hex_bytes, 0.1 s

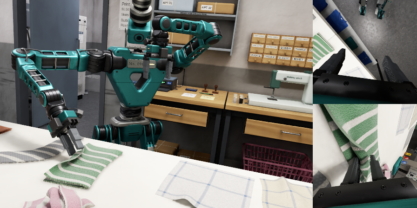R -235 371 827, 57 68 -47, 68 -70 -19, 28. L 15 144 1113, 0 100 0, 88 0 47, 94. Camera 415, 2 23 97, 100 -9 0

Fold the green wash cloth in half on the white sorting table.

7C282474F8038097F5AFA800800800800800800000
